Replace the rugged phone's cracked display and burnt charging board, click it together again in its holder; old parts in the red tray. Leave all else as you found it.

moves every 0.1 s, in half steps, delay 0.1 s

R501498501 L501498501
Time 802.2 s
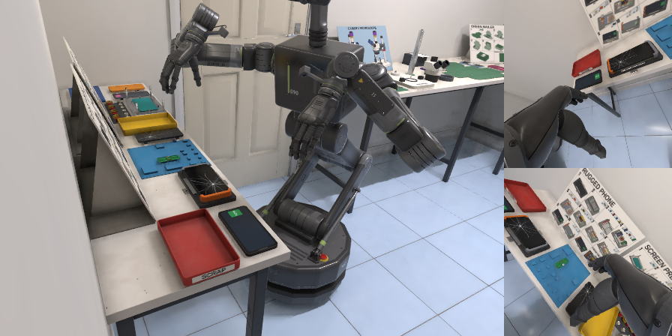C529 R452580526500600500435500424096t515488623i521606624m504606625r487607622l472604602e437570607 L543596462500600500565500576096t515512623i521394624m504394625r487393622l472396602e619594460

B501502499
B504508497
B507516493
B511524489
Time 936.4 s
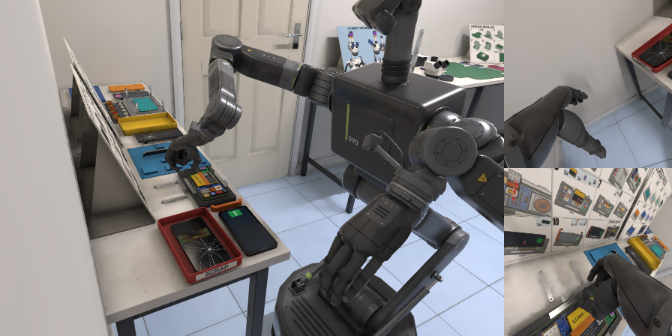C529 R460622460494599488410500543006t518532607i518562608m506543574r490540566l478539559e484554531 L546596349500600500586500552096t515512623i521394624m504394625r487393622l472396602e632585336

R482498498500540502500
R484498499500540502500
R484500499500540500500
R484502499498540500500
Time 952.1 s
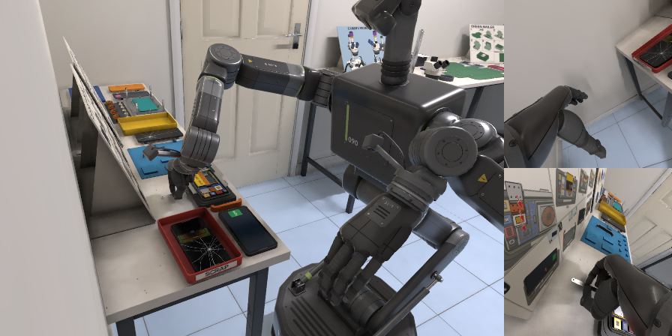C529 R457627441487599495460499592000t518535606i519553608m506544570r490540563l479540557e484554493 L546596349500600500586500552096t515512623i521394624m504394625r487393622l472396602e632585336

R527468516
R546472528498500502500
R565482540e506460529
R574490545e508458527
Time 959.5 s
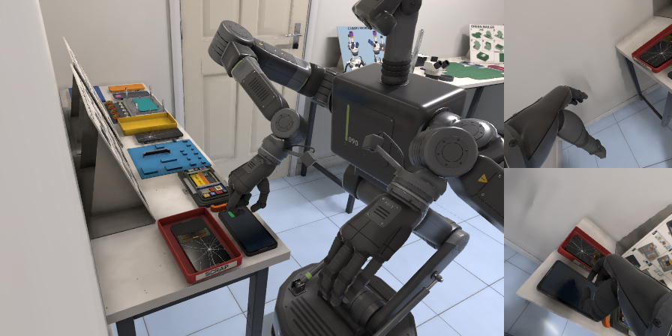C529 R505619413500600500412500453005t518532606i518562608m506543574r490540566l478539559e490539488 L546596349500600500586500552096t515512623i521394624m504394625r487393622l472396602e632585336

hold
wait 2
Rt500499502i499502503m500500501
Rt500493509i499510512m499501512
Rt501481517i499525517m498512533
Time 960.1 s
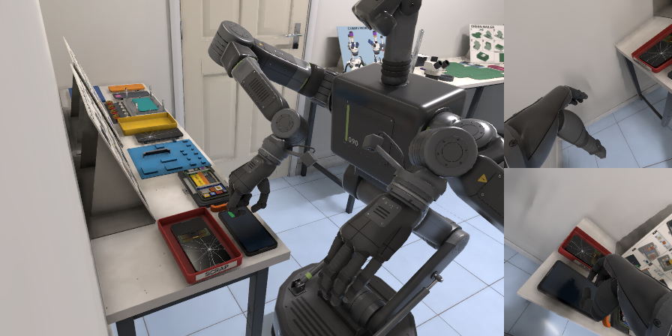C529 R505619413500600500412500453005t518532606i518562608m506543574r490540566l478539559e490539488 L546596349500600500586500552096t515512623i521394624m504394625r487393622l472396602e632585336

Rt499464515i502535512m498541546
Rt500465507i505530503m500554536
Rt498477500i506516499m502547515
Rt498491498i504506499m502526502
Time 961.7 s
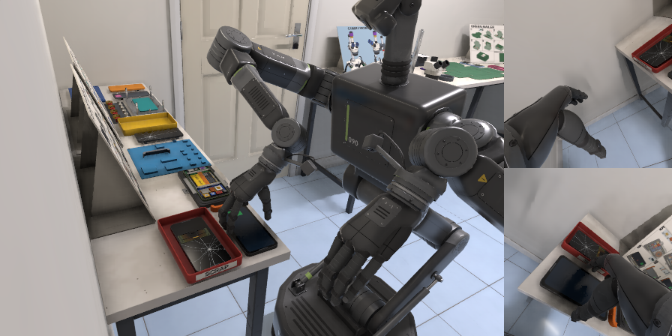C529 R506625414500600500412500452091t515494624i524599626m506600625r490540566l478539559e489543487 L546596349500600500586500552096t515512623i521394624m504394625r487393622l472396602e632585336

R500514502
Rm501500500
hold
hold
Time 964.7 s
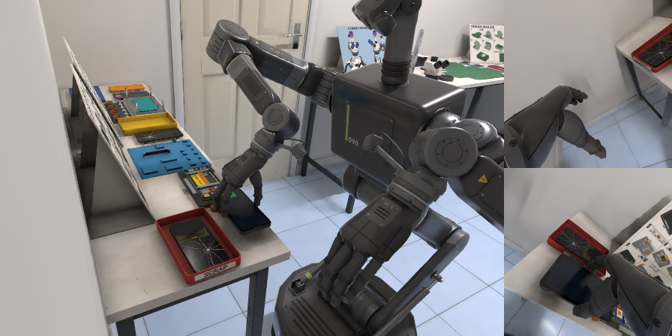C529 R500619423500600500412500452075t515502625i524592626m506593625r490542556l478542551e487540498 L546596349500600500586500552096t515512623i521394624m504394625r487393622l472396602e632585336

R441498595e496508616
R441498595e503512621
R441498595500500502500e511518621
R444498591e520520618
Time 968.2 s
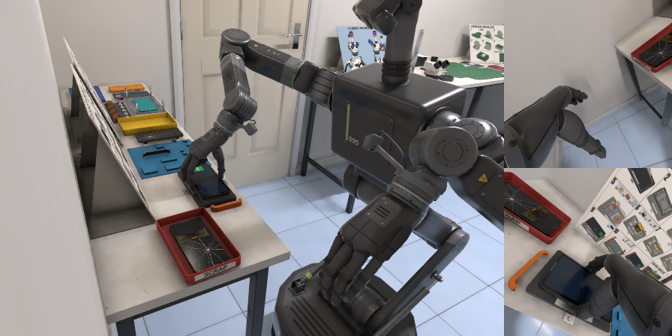C529 R476623458499600499411499453075t514502625i524592626m506592625r490542556l478542551e490552546 L546596349500600500586500552096t515512623i521394624m504394625r487393622l472396602e632585336

R502510504
R502504504
R502500504
R502498502t501513500i500494500m500495500r500501500
R502498502t500504500i500498500m500498500
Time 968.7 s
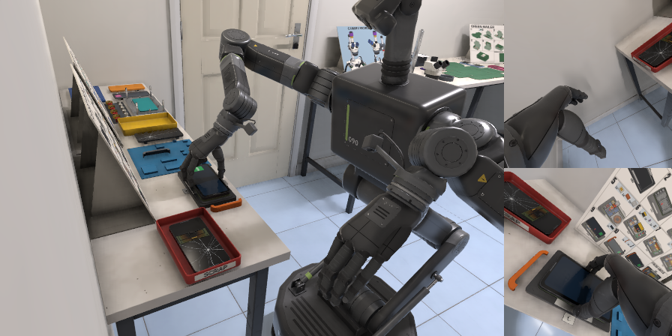C529 R476623458499600500411499453075t515502625i524592626m506592625r490542556l478542551e490552546 L546596349500600500586500552096t515512623i521394624m504394625r487393622l472396602e632585336

R502498502t500499500i500501500m500501500r500499500
Rt500499500i500501500m500501500r500499500
Rt500498500i500502500m500502500
Rt500498500i500502500m500502500
Rt500497500i500503500m500503500
Rm500504500r500499502l500499502
Ri500502500r500499503
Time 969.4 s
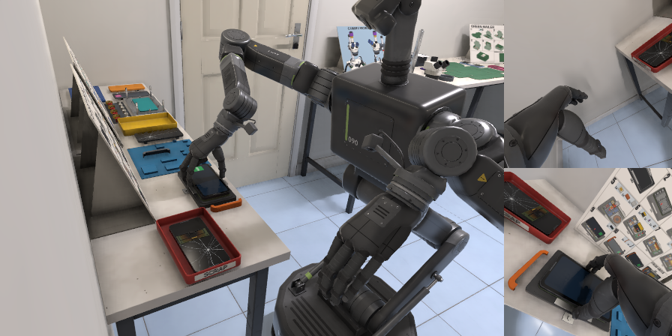C529 R476623459499600500412499453083t515498624i524596626m506596625r490542556l478542551e490552546 L546596349500600500586500552096t515512623i521394624m504394625r487393622l472396602e632585336

Rt500499500r500499507l501498505
R502496500t500499500i500501500l501499503
R502484500l501498503
R502472502r500500502l501499503
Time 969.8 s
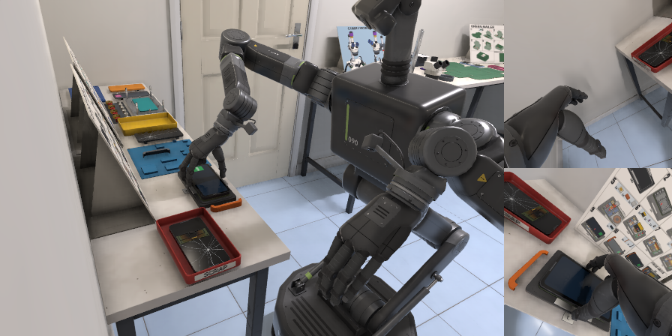C529 R476623459499600500411499453088t515496624i524598625m506599625r490540563l479540556e490552546 L546596349500600500586500552096t515512623i521394624m504394625r487393622l472396602e632585336

R500466502r500500502l500499504
R502468502r500500502l500500502
R500478500l500500501
hold
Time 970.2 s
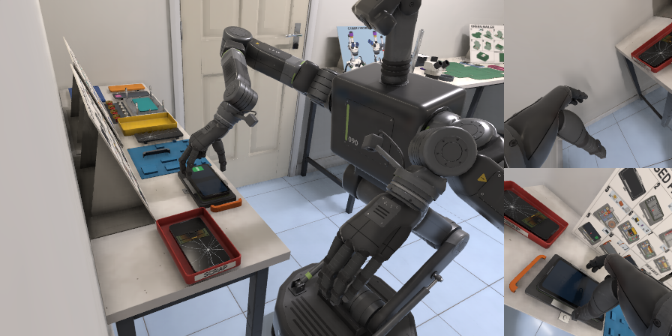C529 R476617459499600500412499453088t515495624i524598625m506599625r490540566l479539559e491550548 L546596349500600500586500552096t515512623i521394624m504394625r487393622l472396602e632585336

hold
hold
R502498502
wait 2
R509498493
R516498481
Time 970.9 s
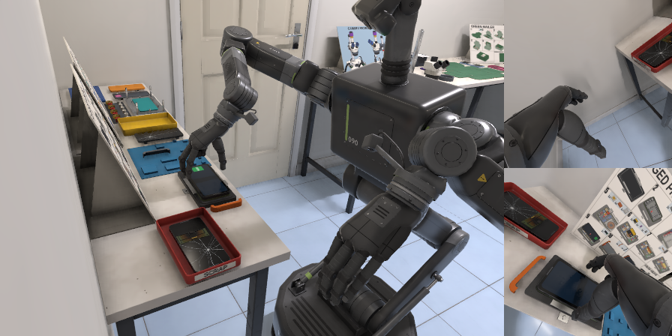C529 R476616459499600500411499453088t515495624i524598625m506599625r490540566l479539559e491549548 L546596349500600500586500552096t515512623i521394624m504394625r487393622l472396602e632585336

R527498464e484480452
R537498449e480474434
R548498436500498500500e477474418
R552500430e480474404
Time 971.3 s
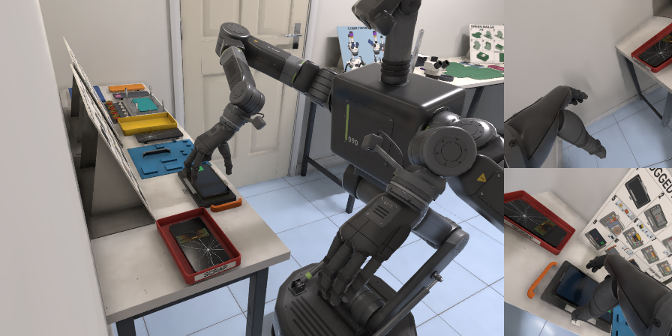C529 R481616451499600500412499453088t515495624i524598625m506599625r490540566l479539559e489546539 L546596349500600500586500552096t515512623i521394624m504394625r487393622l472396602e632585336

R550502436e484482410
R541504445e489488421
R527510464
R516510479
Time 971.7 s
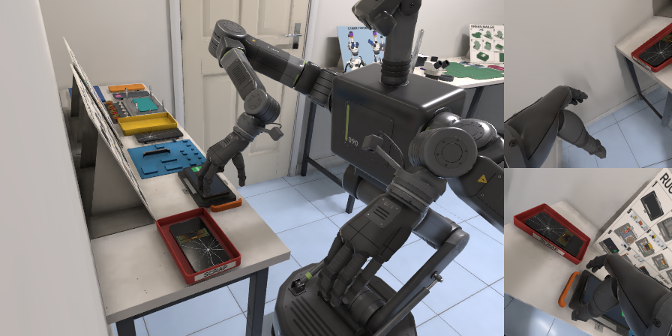C529 R490617438499600500412499453088t515495624i524598625m506599625r490540566l479539559e485542522 L546596349500600500586500552096t515512623i521394624m504394625r487393622l472396602e632585336

R508508495
hold
hold
hold
Rt500499500i499501500m500499500
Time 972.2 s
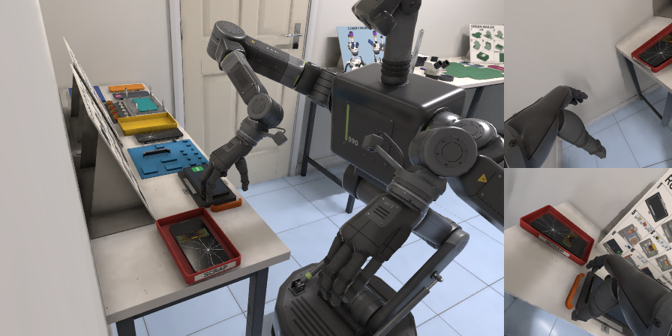C529 R492619437499600500412499453088t515495624i524598625m506599625r490540566l479539559e485543517 L546596349500600500586500552096t515512623i521394624m504394625r487393622l472396602e632585336

Rt500498500i497503500m499486498
Rt500496499i494505499m499459484
Rt501494499i493505499m500453465
Ri494504499m501466455
Rt500497499i497502499
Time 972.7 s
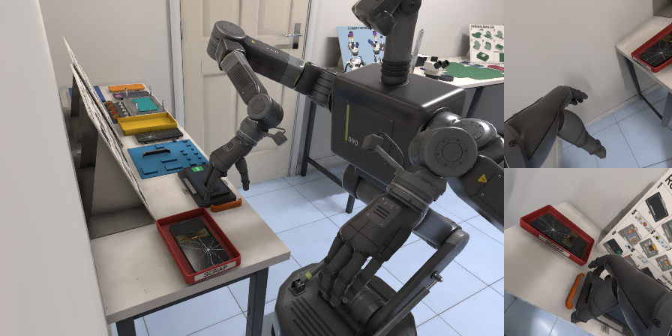C529 R492619437499600500412499453075t515491624i518604625m505557607r490540566l479539559e485543517 L546596349500600500586500552096t515512623i521394624m504394625r487393622l472396602e632585336

hold
Rm500499496
hold
hold
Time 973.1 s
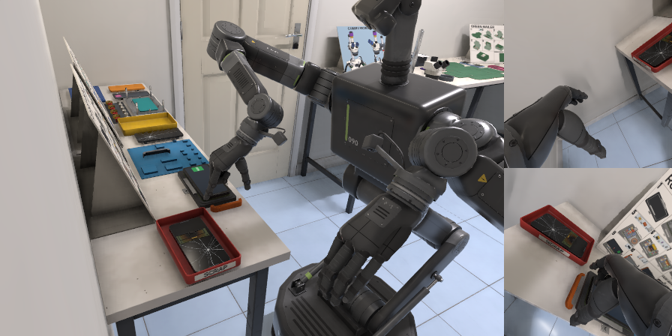C529 R492619437499600500412499453070t515488623i515602625m506544575r490540566l479539559e485543517 L546596349500600500586500552096t515512623i521394624m504394625r487393622l472396602e632585336

Rm500500499
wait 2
R500512500500500498500
R500524500
R500534502
R500530502
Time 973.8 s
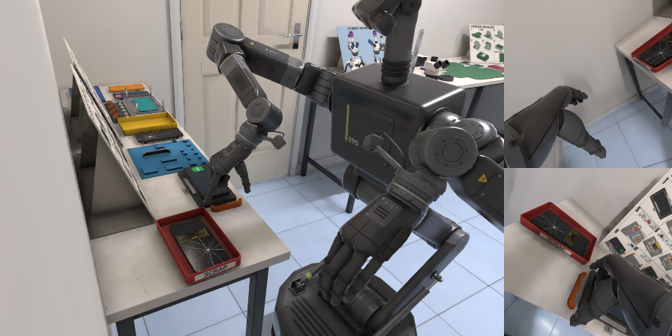C529 R492622436500600500412500453070t515488623i515602625m506544574r490540566l479539559e484544517 L546596349500600500586500552096t515512623i521394624m504394625r487393622l472396602e632585336

R500526502
R500518502
hold
hold
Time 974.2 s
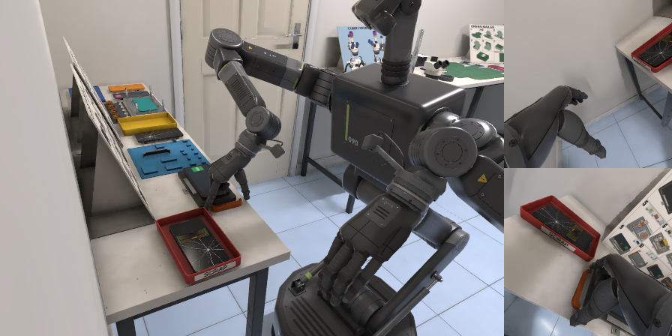C529 R492627436500600500412500453070t515488623i515603625m506544574r490540566l479539559e483548515 L546596349500600500586500552096t515512623i521394624m504394625r487393622l472396602e632585336

hold
Rt500510502i500494501
Ri500489501
Rt500509501
Rt500502500i500501499
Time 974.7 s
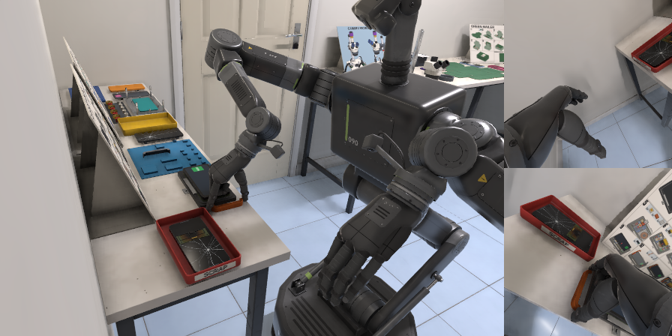C529 R492627436500600500412500453060t515495624i515596627m506544574r490540566l479539559e483548515 L546596349500600500586500552096t515512623i521394624m504394625r487393622l472396602e632585336

Rt500508502i500500501m500500499r500500499l500501499
Rt500514502i500491503m500500497r500500497l501500498
Rt500517502i500484503l501500497
Rt500514501i500483502m500500497r500500497l501500497
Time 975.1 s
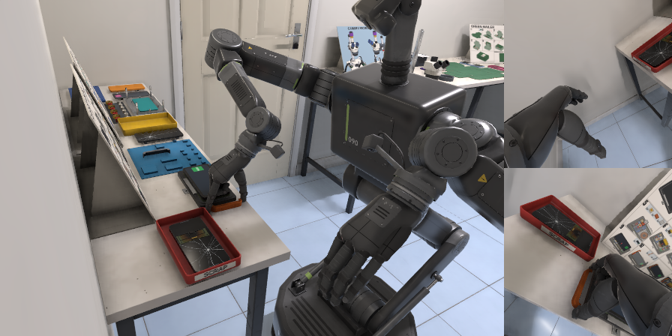C529 R492627436500600500412500453058t515498625i515598626m506544574r490540565l479539559e483548515 L546596349500600500586500552096t515512623i521394624m504394625r487393622l472396602e632585336

Ri501483502m500500497r500500497
Rt501515501m500500497r500500497l500500498
R502494502t501516501i501486502m500500497r500500497l500500498
R502484502m500500497l500500498
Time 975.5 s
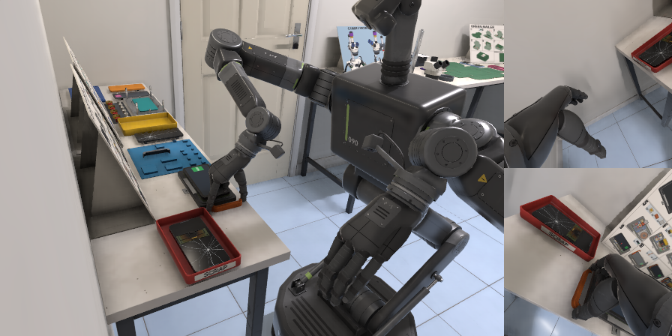C529 R492627436500600500412500453057t515497625i515595627m506544569r491540561l479539555e483548515 L546596349500600500586500552096t515512623i521394624m504394625r487393622l472396602e632585336

R500474502m500500497r499501497l500501498
R500466502
R502472502i500484502m500500497l500501499
hold
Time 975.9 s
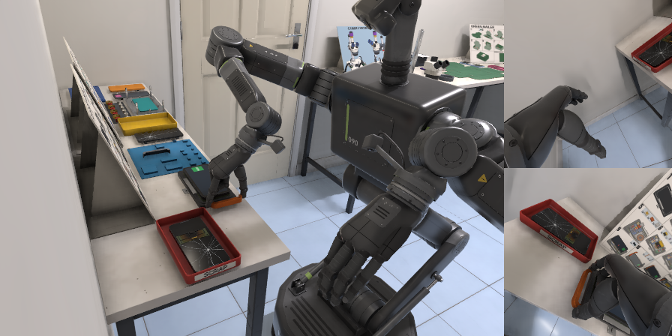C529 R492623437500600500412500453057t515499625i516596626m506544565r490541557l479540552e484546517 L546596349500600500586500552096t515512623i521394624m504394625r487393622l472396602e632585336

Rm500501498r500501499l500501499
R500498502
hold
R500496502r500502499
R498486504
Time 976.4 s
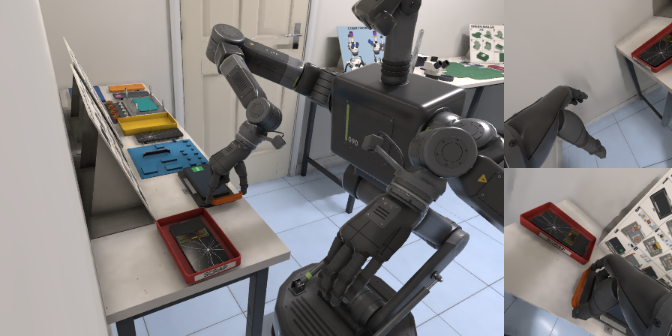C529 R492621436500600500412500453057t515498625i515596626m506545563r490542556l478541551e484545517 L546596349500600500586500552096t515512623i521394624m504394625r487393622l472396602e632585336

R491476509
R474482520496498500500
R463496529494496499500
R470514525e502512540
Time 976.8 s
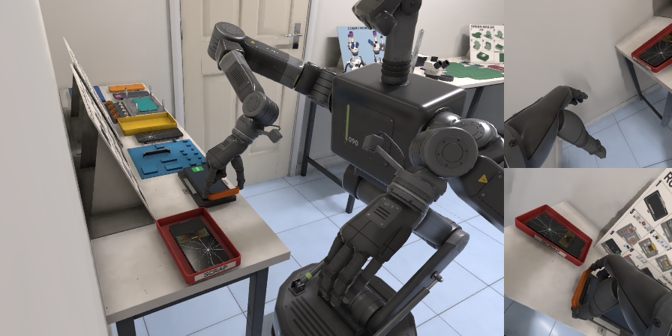C529 R490618438500600499412500452057t515498625i515596626m506545563r490543556l478541551e485544521 L546596348500600500586500552096t515512623i521394624m504394625r487393622l472396602e632585336

R485522515
R493516509498500500500
R495506512
R495504512
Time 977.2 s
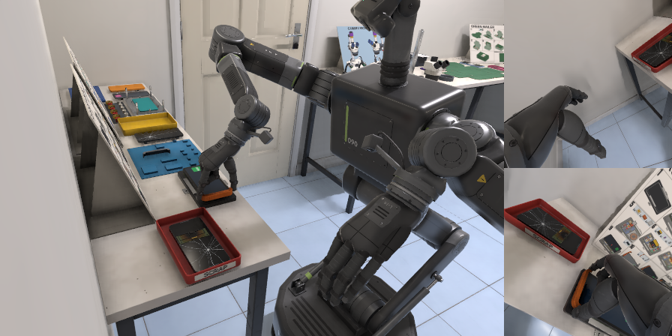C529 R485622441501600497413499451057t515498625i515596626m506545563r490543556l478541551e485546527 L546596349500600500586500552096t515512623i521394624m504394625r487393622l472396602e632585336

R497506510502500502500
R499508506506500505500
R502508500511500507500
R502508498513500507500
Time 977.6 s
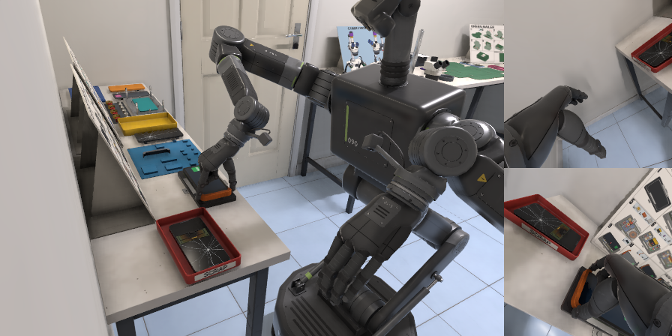C529 R484623443500600498413499451057t516498625i515596627m506545563r490543556l478541551e485547528 L546596349500600500586500552096t515512623i521394624m504394625r487393622l472396602e632585336

R502508498515500507500
R502508500
R502506500506500503500
hold
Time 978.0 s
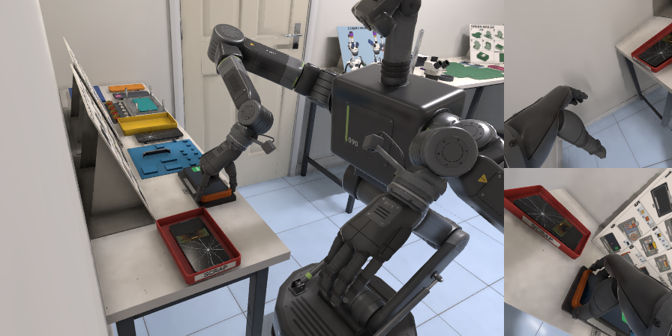C529 R484624442495600507413499451058t515498625i515596627m506545563r490543556l478541551e484546521 L546596349500600500586500552096t515512623i521394624m504394625r487393622l472396602e632585336

hold
R500500504
R500496504t500512502i501489502
Rt500504501i500496501
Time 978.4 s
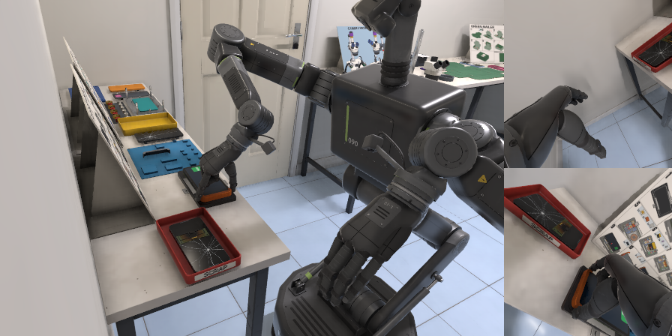C529 R484624442495600508413499451058t515498625i515595627m506545563r490543556l478541551e484545520 L546596349500600500586500552096t515512623i521394624m504394625r487393622l472396602e632585336

R502498502t499500500i500501500
Rt500499500i500501500
Rt500499500i500501500
Rt500498500i500502500
Rt500497500i500502499
Rt500498500i500502499
Ri500503499
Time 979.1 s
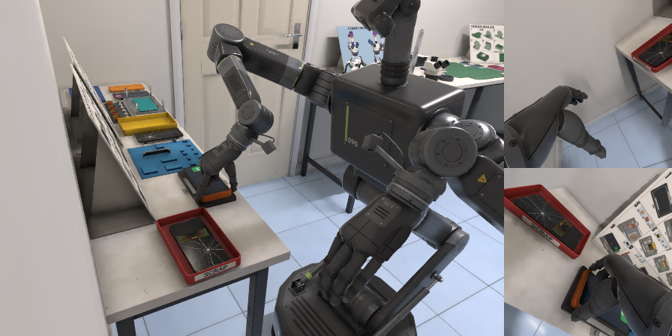C529 R484624442495600508413499451064t515493624i515598626m506545563r490543556l478541551e484545521 L546596349500600500586500552096t515512623i521394624m504394625r487393622l472396602e632585336

hold
hold
Ri500504499
hold
Rt500499500i500502499m500500501
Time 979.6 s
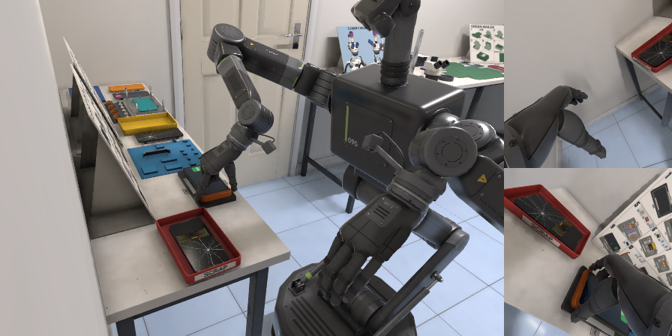C529 R484624442495600508413499451065t515493624i515600625m506545563r490543556l478541551e484545521 L546596349500600500586500552096t515512623i521394624m504394625r487393622l472396602e632585336

Rt500498499m500499505r500499502l500499504
Ri500501500m500498507r500498506l500499503
R500492502m500499507r500499504l501498506
R500482502i500501500m500500506r500497504l501499504
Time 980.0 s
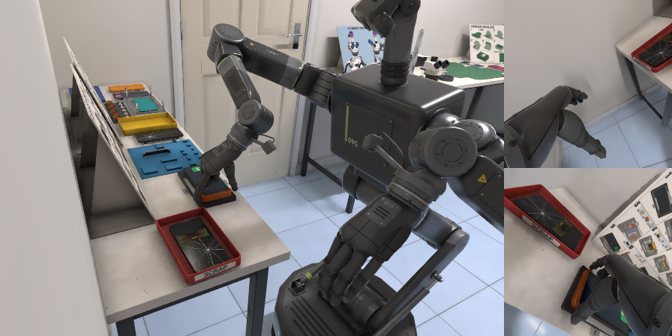C529 R484624442495600508413499451067t515490623i515602625m506543569r490541560l478540554e484545521 L546596349500600500586500552096t515512623i521394624m504394625r487393622l472396602e632585336

R500472502r500498504l501499504
R502470502i500501500m500500503
R493474513r500500502
R477482530498500500500r500501502
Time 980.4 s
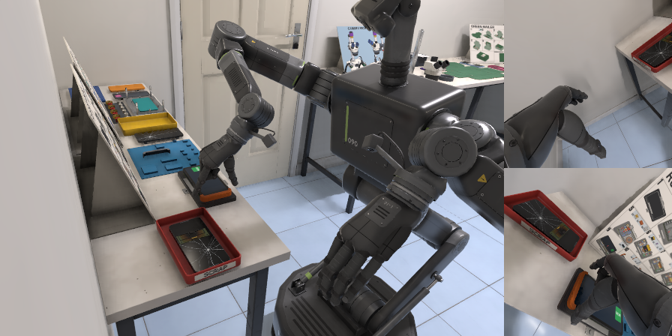C529 R484619443495600508413499451068t515490623i515603625m506543574r490539564l479539559e485543522 L546596349500600500586500552096t515512623i521394624m504394625r487393622l472396602e632585336

R455490552t501497500i501503499
R437494575496502498500e521520600
R424498588496502498500i500503499
R422498594496500498500t500499500e536548618
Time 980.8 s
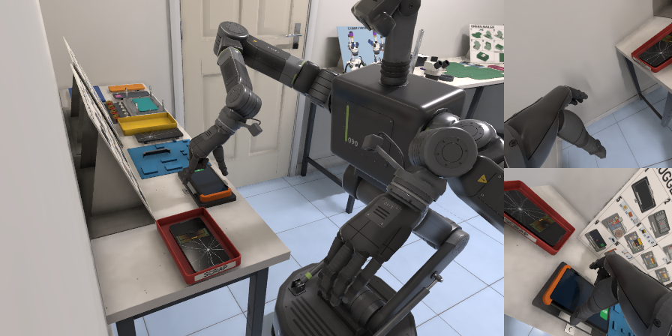C529 R474617453496600506412499452070t515488623i516603625m506543574r490540566l479539559e488545535 L546596349500600500586500552096t515512623i521394624m504394625r487393622l472396602e632585336

R419500595496500498500e541556608
R419498595496502498500e544554594
R417498595496502498500e545544578
R420498593e543536564
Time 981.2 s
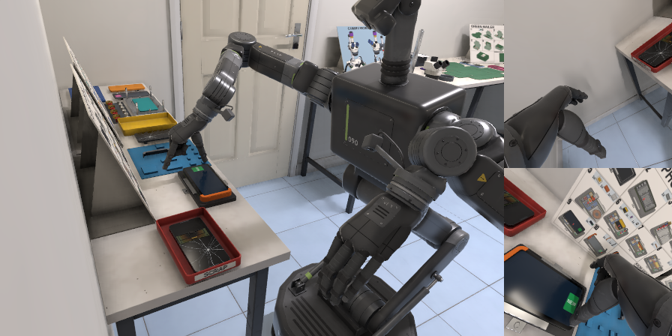C529 R458617471498600503412499452072t515488623i515605624m506543574r490540566l479539559e495555557 L546596349500600500586500552096t515512623i521394624m504394625r487393622l472396602e632585336

R419498595498500498500e539530554
R422496594496500498500
R426498588
R431502580496500500500
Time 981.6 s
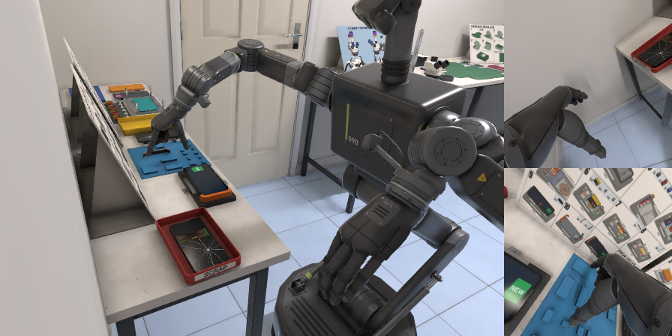C529 R442617490500600501412500452072t515488623i515605624m506543574r490540566l479539559e503561568 L546596349500600500586500552096t515512623i521394624m504394625r487393622l472396602e632585336

R446506564
R466512543
R484512521
R495508508
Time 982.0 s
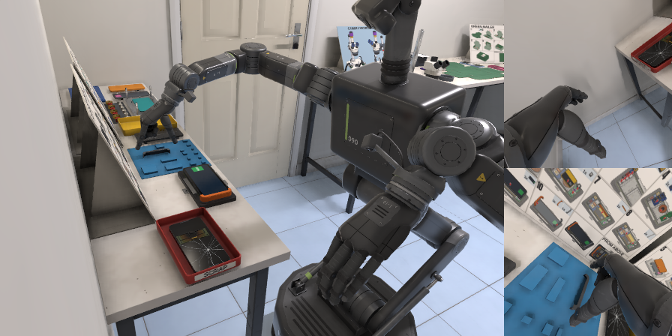C529 R432619501500600500412500452072t515488623i515605624m506543574r490540566l479539559e506564571 L546596349500600500586500552096t515512623i521394624m504394625r487393622l472396602e632585336

R500504502
hold
hold
hold
